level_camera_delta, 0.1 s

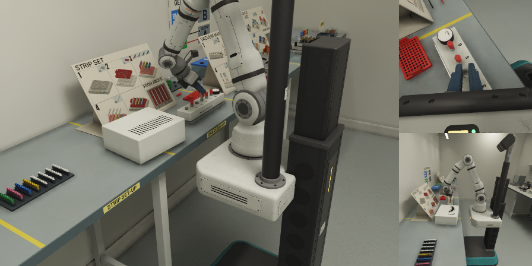R -2 514 1478, 56 74 37, 54 0 -84, 11. Base. Camera 1463, -1 43 90, 100 2 0

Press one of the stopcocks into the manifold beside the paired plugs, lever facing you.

R500505500500500500489 B500500500
